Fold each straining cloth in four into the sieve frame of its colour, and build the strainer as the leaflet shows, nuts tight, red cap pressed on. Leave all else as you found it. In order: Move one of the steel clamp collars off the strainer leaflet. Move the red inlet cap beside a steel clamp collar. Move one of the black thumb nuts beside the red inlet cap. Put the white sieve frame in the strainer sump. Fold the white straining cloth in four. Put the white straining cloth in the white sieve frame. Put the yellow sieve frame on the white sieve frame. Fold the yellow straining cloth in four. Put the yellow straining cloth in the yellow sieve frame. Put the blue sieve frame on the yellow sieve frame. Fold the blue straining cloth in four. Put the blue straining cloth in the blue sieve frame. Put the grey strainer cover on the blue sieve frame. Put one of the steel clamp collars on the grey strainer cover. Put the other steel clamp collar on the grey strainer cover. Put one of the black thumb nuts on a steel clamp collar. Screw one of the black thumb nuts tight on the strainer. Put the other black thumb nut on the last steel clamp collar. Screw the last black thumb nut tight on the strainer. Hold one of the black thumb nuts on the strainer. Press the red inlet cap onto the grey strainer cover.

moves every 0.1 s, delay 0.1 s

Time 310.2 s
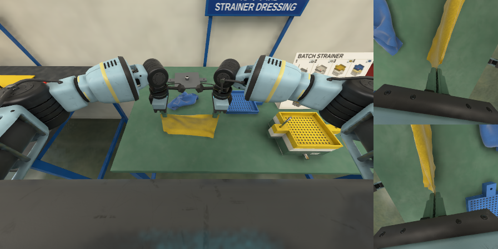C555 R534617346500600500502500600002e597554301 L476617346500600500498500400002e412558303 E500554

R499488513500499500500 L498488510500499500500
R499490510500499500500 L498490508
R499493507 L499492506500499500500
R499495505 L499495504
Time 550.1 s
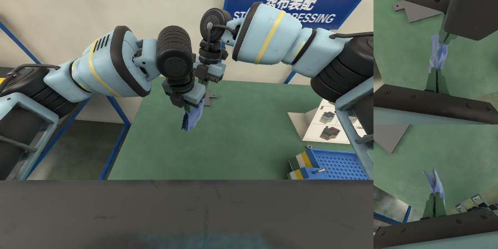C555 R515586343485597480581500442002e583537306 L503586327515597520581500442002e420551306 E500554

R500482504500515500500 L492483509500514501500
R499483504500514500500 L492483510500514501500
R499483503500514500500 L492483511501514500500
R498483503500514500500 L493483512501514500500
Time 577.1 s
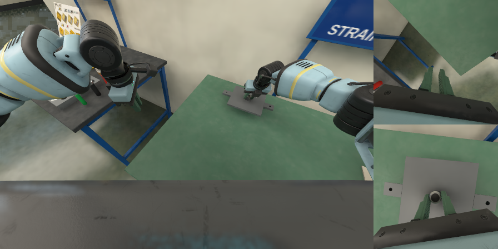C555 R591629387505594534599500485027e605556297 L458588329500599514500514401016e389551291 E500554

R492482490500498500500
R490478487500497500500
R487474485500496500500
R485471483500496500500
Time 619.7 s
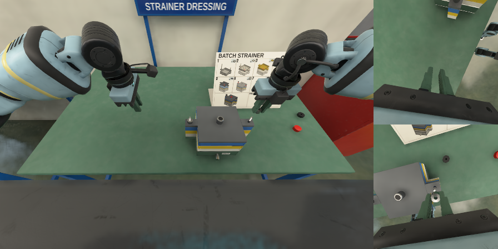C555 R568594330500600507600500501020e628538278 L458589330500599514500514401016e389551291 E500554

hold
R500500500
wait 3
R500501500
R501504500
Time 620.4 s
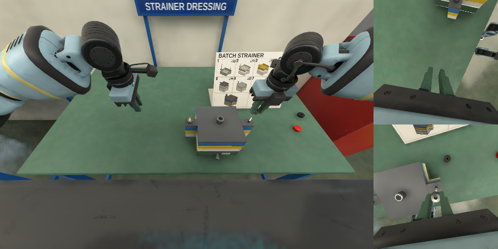C555 R568595330500600507600500500020e628538278 L458589330500599514500514401016e389551291 E500554

R501506500
R500506500
R500505500
R500505500
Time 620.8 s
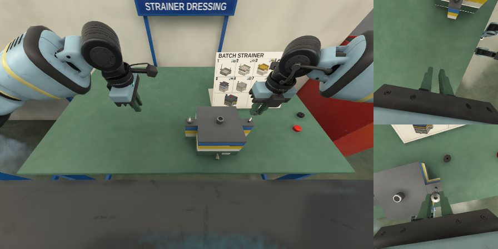C555 R568597330500600507600500500020e628539278 L458589330500599514500514401016e389551291 E500554

R500505500
R500505500
R500505500
R500506500
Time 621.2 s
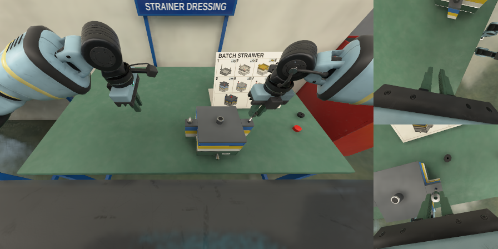C555 R568599330500600507600500501020e628540278 L458589330500599514500514401016e389551291 E500554

R500506500
R500505500
R500505500
R500505500
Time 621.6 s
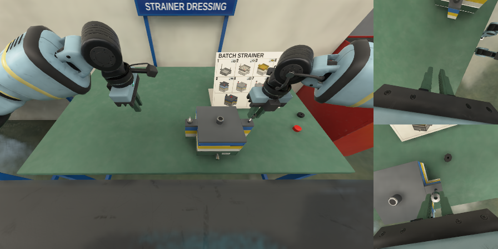C555 R568602330500600507600500500020e628541278 L458589330500599514500514401016e389551291 E500554

R500505500
R500506500
R500506500
R500506500
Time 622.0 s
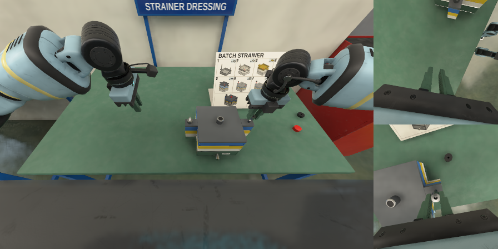C555 R568604330500600507600500501020e628542279 L458589330500599514500514401016e389551291 E500554

R500505500
R500505500
R500505501
R500506500
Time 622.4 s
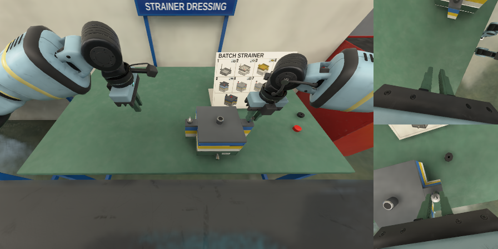C555 R568607330500600507600500500020e628543279 L458589330500599515500514401016e389551291 E500554

R500506500
R500505500
R500505500
R500506500
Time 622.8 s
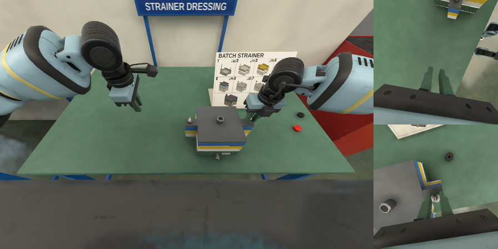C555 R568609330500600507600500500020e628544279 L458589330500599514500514401016e389551291 E500554

R500506500
R500505500e500498500
R500500500
hold
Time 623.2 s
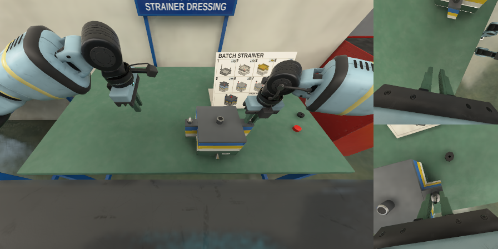C555 R568610330500600508600500500020e628544279 L458589330500599515500515401016e389551292 E500554

hold
hold
hold
hold
R500500500500500500522e501504499
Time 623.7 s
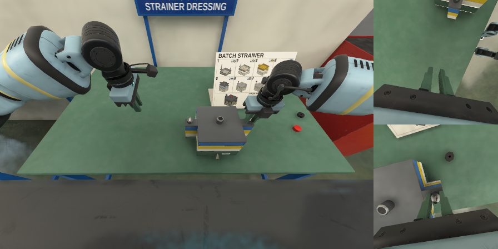C555 R568610330500600507600500501020e628544279 L458589330500599514500514401016e389551291 E500554

hold
hold
hold
hold
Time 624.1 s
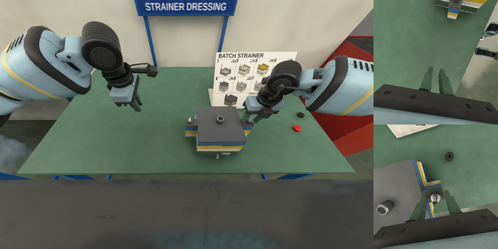C555 R568610330500600507600500501042e628545279 L458589330500599514500514401016e389551291 E500554

hold
R500494500500500500512
R500488500
R500480500
R501475501500499500500
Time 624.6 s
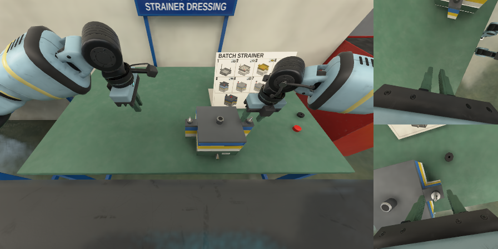C555 R568607330500600507600500501054e628544279 L458589330500599514500514401016e389551291 E500554

R504474504500498500500
R509478509499496500500
R515486516498492500500
R520493522497490500500
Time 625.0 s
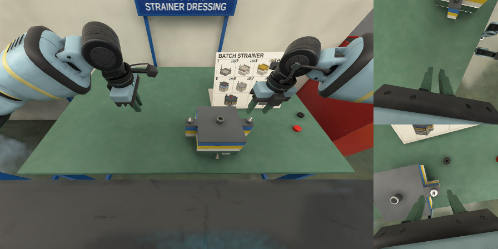C555 R572596334499600506600500508054e629540278 L458589330500599515500515401016e389551291 E500554

R524498525497488499500
R524501526497488499500
R521507524497490499500
R517513521498492499500
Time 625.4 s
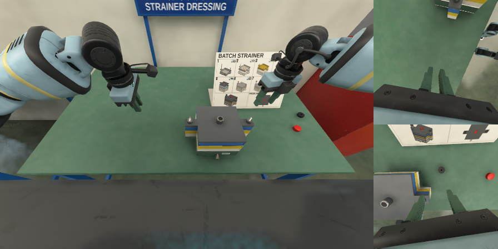C555 R582597345499600501597500524054e626541281 L458589330500599515500515401016e389551291 E500554

R513522517499495500500e494506507
R508530514500498500500e494508507
R505534512
R503535510
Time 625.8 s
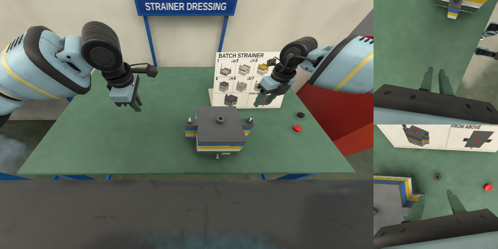C555 R586607351499600500596501529054e624543283 L458589330500599514500514401016e389551291 E500554

R503536507
R502537504
R501538501
R500538500
